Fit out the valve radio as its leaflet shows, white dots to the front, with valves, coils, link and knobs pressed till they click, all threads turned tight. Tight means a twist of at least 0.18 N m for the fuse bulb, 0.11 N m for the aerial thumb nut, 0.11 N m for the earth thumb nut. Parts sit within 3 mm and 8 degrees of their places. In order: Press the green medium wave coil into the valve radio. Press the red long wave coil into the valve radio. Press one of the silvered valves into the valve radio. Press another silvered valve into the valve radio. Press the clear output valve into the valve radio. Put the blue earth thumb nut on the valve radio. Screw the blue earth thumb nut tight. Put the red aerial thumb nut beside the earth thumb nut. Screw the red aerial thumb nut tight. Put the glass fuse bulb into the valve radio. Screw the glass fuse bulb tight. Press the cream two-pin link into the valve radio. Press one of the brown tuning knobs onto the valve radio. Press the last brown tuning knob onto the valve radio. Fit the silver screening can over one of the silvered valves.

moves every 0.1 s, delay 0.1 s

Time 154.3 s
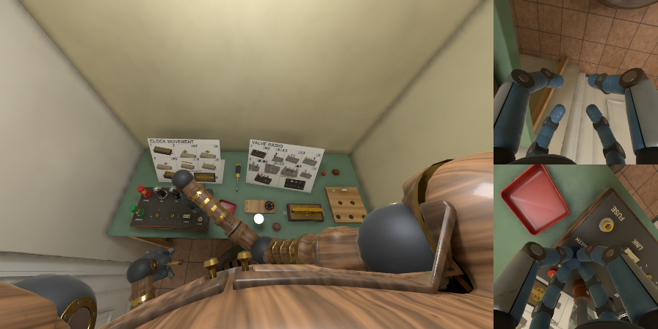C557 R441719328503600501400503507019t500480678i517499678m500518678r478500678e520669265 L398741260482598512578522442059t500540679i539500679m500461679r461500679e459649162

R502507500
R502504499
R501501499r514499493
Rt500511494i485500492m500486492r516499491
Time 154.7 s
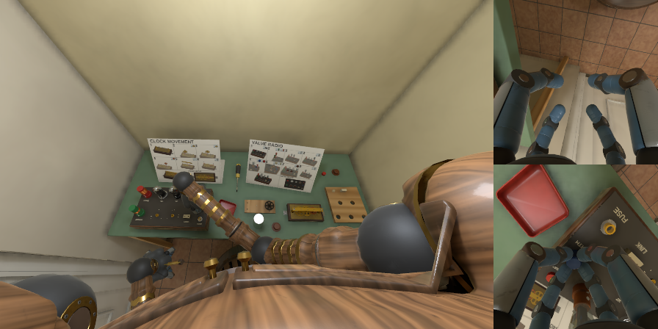C557 R441722328503600502400503507019t500480678i517500678m500519678r478500678e520670265 L398741260482598512578522442059t500540679i539500679m500461679r461500679e459649162

Rt500512493i483500490m500484491r518499490
Rt500510495i487500493m500487494r514499493
Rt500503498i496500498m500496498r505500498
Rt500499500i501500500m500501500r499500500
Rt500498500i502500500m500502500r499500500
Rt500498500i502500500m500502500r498500500
Rt500498500i502500500m500502500r498500500
Rt500494500i507500500m500507500r494500500
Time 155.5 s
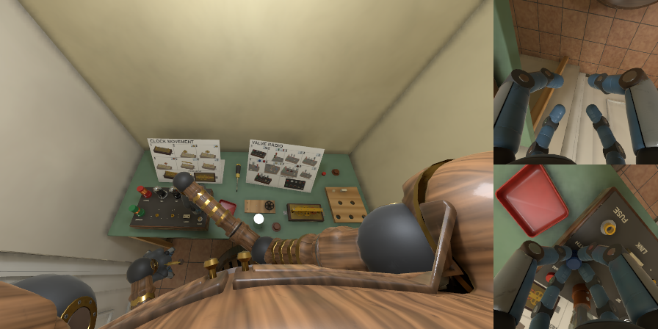C557 R441722328503600502400503507024t500477678i519499678m500521678r475500678e521670265 L398741260482598512578522442059t500540679i539500679m500461679r461500679e459649162

Rt500493500i511500500m500509500r492500500
Rr495500500
Rt500497501r499500501
R501499500500498501500
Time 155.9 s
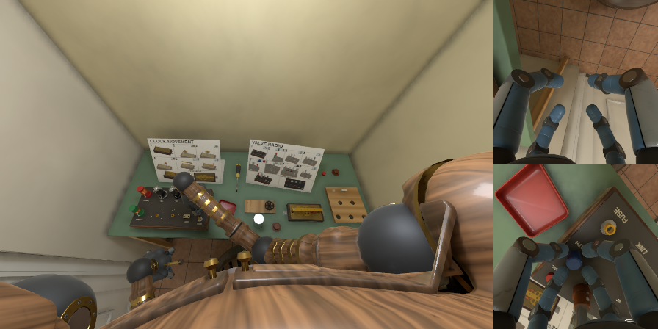C557 R441722328503600502400503507039t500471678i528499678m500529678r469500678e521670265 L398741260482598512578522442059t500540679i539500679m500461679r461500679e459649162

R502500501499488502500
R501502504498479502500
R492501510499485501500
R483499511499495501500
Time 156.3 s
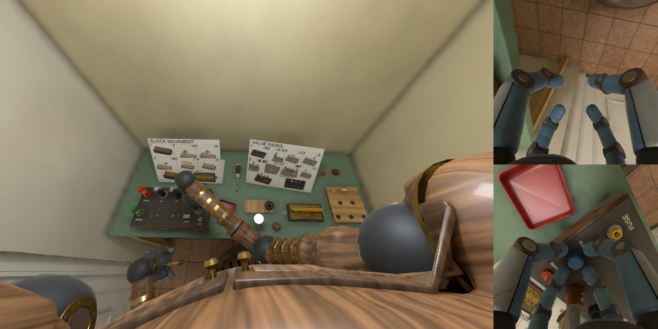C557 R440723329501600500401501487040t500470679i530499678m500530678r470500679e521670266 L398741260482598512578522442059t500540679i539500679m500461679r461500679e459649162

R489498491e492497495
R503498470
R522498474t500504498
R535499495t500507497
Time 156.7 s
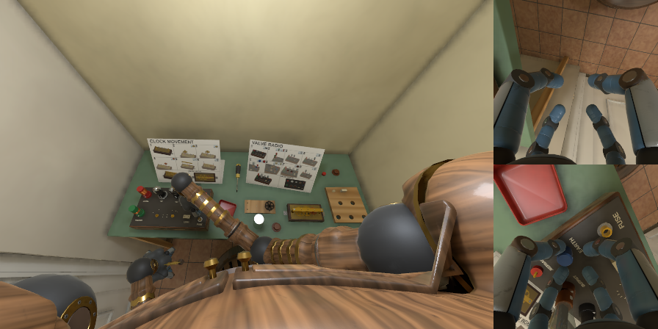C557 R438722324500600499401500485043t500467680i530499678m500530678r470500679e520669265 L399741259482598512578521442059t500540679i539500679m500461679r461500679e459649161

R526501520t500502499r502496499
R505501534r508495497
R480500524r503498499
R468500503t500499500m495493498r501500499
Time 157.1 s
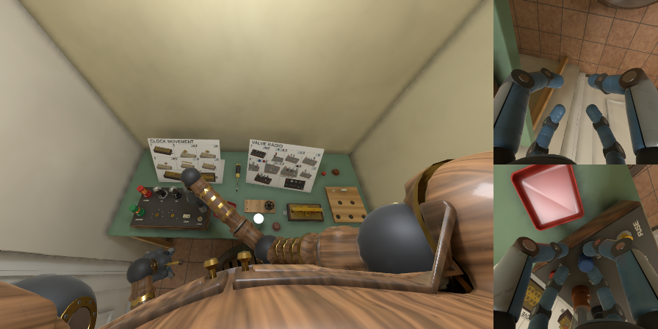C557 R443722333500600499401500485043t500470678i530499678m502534680r470500679e523671267 L398741260482598512578522442059t500540679i539500679m500461679r461500679e458649162

R477498478m499498500
R498498465i493505498r499500500e513507485
R523499474t500504499i497502499e529512486
R535499495t500507498i499501500
